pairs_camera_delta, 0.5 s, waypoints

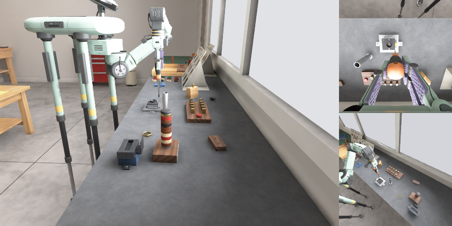R -57 -247 1181, 0 93 36, 6 -36 93, 31. Base. Camera 417, 0 -93 -36

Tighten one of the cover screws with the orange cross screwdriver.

position x=-5 y=+16 z=-25 rotation rx=-0.2 ry=-39.4 rz=-15.2 grip=-9 | base forward=+0 left=+0 turn_left=+0.0
